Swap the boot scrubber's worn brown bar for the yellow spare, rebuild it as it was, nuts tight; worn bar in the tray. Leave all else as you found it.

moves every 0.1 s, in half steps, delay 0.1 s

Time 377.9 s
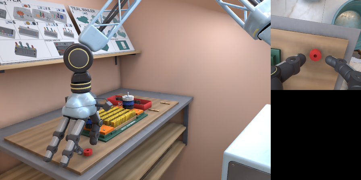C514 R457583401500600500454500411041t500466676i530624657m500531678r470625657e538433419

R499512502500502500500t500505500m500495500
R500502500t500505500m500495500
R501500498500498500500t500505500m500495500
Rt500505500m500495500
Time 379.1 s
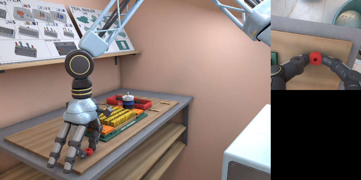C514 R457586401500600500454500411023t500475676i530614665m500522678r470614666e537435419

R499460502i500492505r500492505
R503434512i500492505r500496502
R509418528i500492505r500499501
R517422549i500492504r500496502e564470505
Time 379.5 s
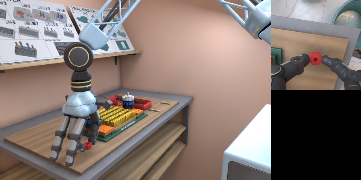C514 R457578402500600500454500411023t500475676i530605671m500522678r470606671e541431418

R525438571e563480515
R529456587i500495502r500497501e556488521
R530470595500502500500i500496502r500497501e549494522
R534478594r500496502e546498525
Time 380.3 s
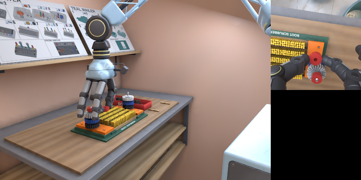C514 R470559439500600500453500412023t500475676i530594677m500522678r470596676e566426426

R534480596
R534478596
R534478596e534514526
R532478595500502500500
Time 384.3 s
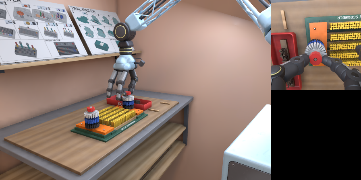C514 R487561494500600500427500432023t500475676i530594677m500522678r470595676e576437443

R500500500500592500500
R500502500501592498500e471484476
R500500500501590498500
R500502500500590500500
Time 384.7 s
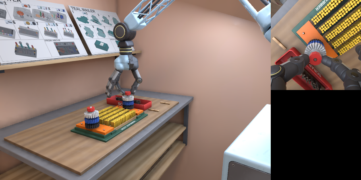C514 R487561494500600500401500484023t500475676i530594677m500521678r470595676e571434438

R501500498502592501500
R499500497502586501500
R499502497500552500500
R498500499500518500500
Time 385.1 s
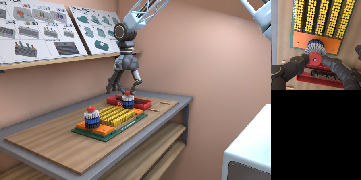C514 R488561494500600500411500546023t500475676i530594677m500521678r470595676e565431433

hold
hold
R492502503t500508498m500490497r500499500
R483502503t500503499m500496499r500499500
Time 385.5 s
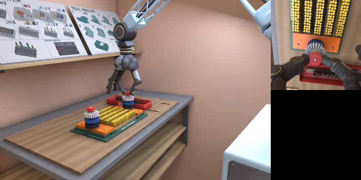C514 R488561495500600500413500549023t500474676i530594677m500520678r470595676e564431432

R469502495t500501500m500501500r500501500
R456502487t500502499m500503500r500501500
R447502491t500504499m500504501
R448504508t500506498m500503500e476524515
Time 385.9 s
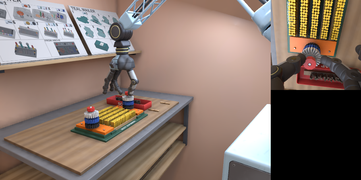C514 R480561492500600500413500549033t500465678i530594677m500521678r470596676e559433432

R460502530t500506498m500504500e480532524
R476500544500498500500t500502498i500510495m500507500r500509495e486532527
R498500549i500519490r500517491
R520502548i500523486r500517490
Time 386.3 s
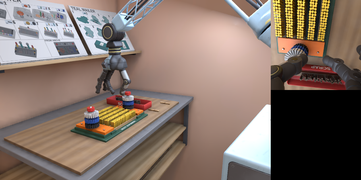C514 R474561498501600500413501549033t500470675i530599674m500527678r470600674e556438436

R538502532r500516489
R548500511t500497500i500511491r500513490
R545498487t500497501i500508494r500510492
R535500470t500495501r500506495
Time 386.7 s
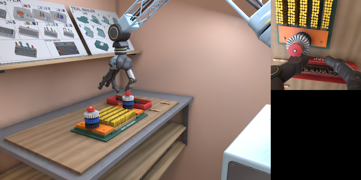C514 R482561504500600500413500549033t500472674i530620661m500529678r470620661e559439438

R517500457t500494502i500503497
R498500451t500493502
R477500453i500502498
R463500466i500503497
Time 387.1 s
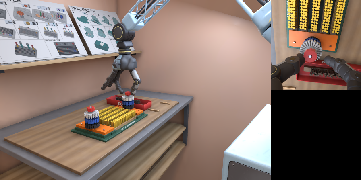C514 R486561496500600500413500549042t500464676i530621660m500529678r470624657e563433434

R455502484t500503500
R453502503t500506499i500505496
R458500525t500508499i500503497
R474500543t500509498i500503497
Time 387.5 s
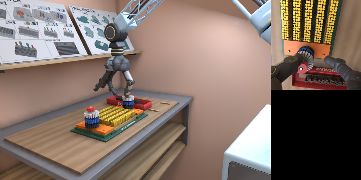C514 R477562493501600500413501549045t500461677i530623659m500529678r470624657e558435433

R498500554t500509498
R521500551t500505499
R540502533t500502500e528502515
R548500511t500500501
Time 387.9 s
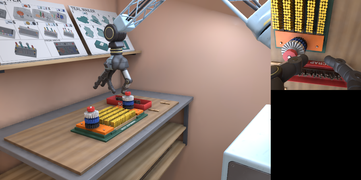C514 R477562503501600500413501549034t500471675i530625657m500529678r470624657e556440438

R543498487t500498501
R534500469t500496501
R516500459t500495501
R498500451t500494501
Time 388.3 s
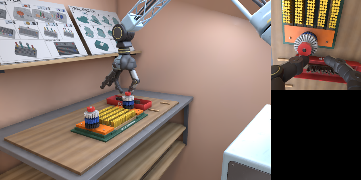C514 R487562501500600500413500549035t500471675i530625657m500529678r470624657e563434436

R476500452t500495501
R459500464
R453500483t500503499
R453500503t500506499
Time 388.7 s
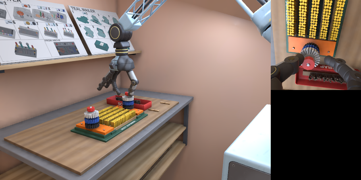C514 R480562493501600500413501549044t500461677i530625657m500529678r470624657e560433433

R459500528t500508499
R471500544t500509498
R498502554t500509498
R523502552t500505499
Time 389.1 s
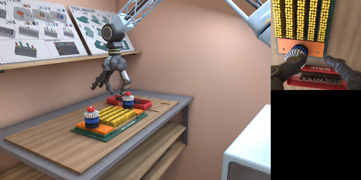C514 R474562498501600500413501549037t500469676i530625657m500529678r470624657e555438436

R540500533t500502500
R545500512t500499500
R541500486t500497501e532478492
R534500469t500496501
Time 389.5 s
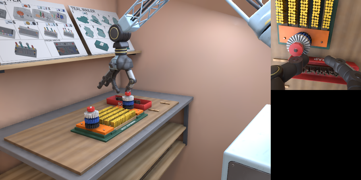C514 R482562504500600500413500549032t500473675i530625657m500529678r470624657e559438438

R516500459t500494501
R496500450t500493502
R476500452t500495501
R461500465
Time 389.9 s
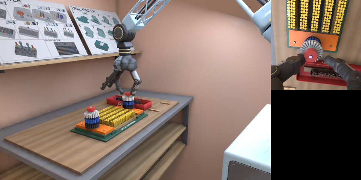C514 R485562495500600500412500548042t500463677i530625657m500529678r470624657e562433434

R454502486t500503499
R452502505t500506499
R459500528t500508499
R471500544t500510499
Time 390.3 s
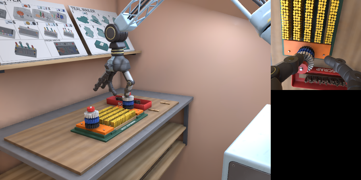C514 R476562494501600500413501549042t500464677i530625657m500529678r470624657e557436435

R497502551
R523502552t500506499
R540500533
R545500512t500499500
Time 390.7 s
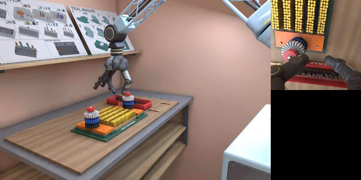C514 R477562503501600500413501549033t500472675i530625657m500529678r470624657e556440438

R541498488t500497500
R534500469t500495501
R517500457t500494501
R502500451t500493501e508482482
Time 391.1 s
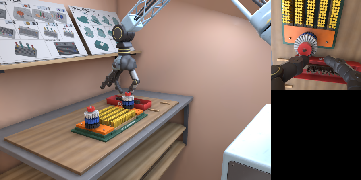C514 R486562501500600500413500549033t500473675i530625657m500529678r470624657e562436437

R498500460t500495501
R504500476500494500500
R509502491498462499500t500501500
R505502498498424499500t500502500
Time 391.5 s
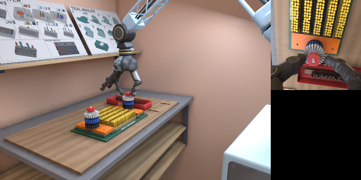C514 R487562494500600501410500544040t500466676i530625657m500529678r470624657e564432433

R500502500497406501500t500503499
R501500498499404502500
R500498500500404500500t500502500e535516529
R498500499500404500500t500501500
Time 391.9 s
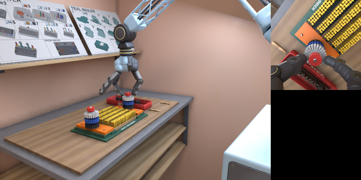C514 R488562494500600501405500468037t500468676i530625657m500529678r470624657e572435439

R500502500498406499500
R500500500498406499500
R500498500500408500500
R500500500500436500500
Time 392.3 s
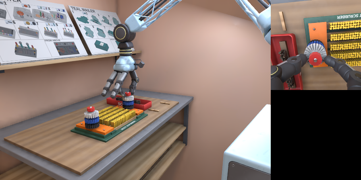C514 R487562494500600500442500419037t500468676i530625657m500529678r470624657e576439444

R501500498500474500500
R498500499
hold
hold
R498498495
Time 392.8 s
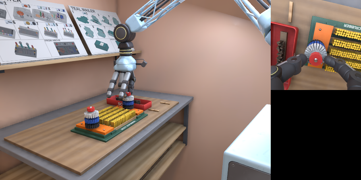C514 R488562494500600501459501409037t500468676i530625657m500529678r470624657e579440446

R495498487
R502498477e509494495
R517500468e520486489
R520500456e516478483
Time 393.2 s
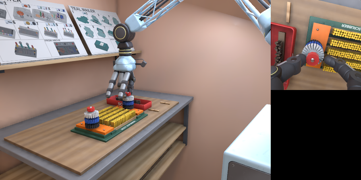C514 R488562491500600501459501409040t500465676i530625657m500529678r470624657e580438445

R505500450t500504499e505478480
R482500452t500506499
R460500462t500508499
R446500484
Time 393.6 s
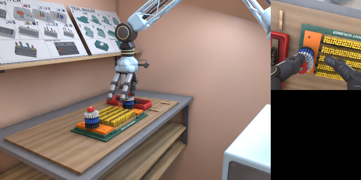C514 R489562483500600501458501409041t500465676i530625657m500529678r470624657e580435442

R441500509499496502500
R459502532
R480500544t500498500
R501500547
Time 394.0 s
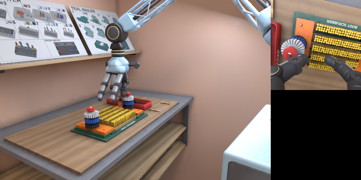C514 R478562484500600500459500409034t500471676i530625657m500529678r470624657e573440445

R521500540
R539500526t500498500
R545500512
R541500505t500498500
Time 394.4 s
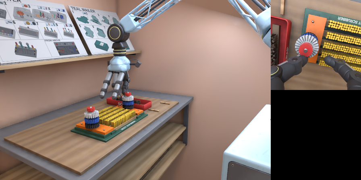C514 R482562492500600500460500408038t500468676i530625657m500529678r470624657e577441446

R525500507
R509500509t500501500
R504500506t500501500
hold
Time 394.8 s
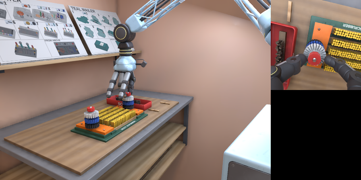C514 R487562494500600500460500409038t500467676i530625657m500529678r470624657e579440446

R500500500t500501500
hold
hold
R501500498500502500500t500502500m500498500
